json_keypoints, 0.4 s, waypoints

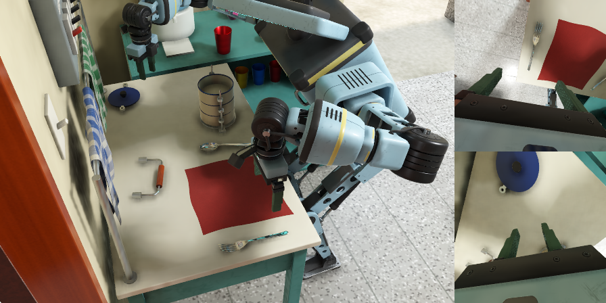R 582 -248 280, 0 1 -100, -70 -72 -1, 46. L 395 431 345, 0 0 -100, 0 -100 0, 110. Base. Camera 662 1095 1145, -18 -70 -69, -96 28 -3
{"right": {"points": [581.2, -248.9, 400.2, 604.6, -224.6, 280.4, 558.5, -271.9, 280.0]}, "left": {"points": [394.4, 431.1, 464.5, 394.6, 365.9, 344.6, 394.6, 495.9, 344.4]}, "base": [0.0, 0.0, 0.000]}

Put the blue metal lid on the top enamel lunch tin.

{"right": {"points": [647.8, -312.7, 359.1, 659.2, -281.1, 239.2, 637.6, -343.5, 238.9]}, "left": {"points": [394.6, 431.1, 464.2, 394.8, 365.9, 344.3, 394.7, 495.9, 344.1]}}
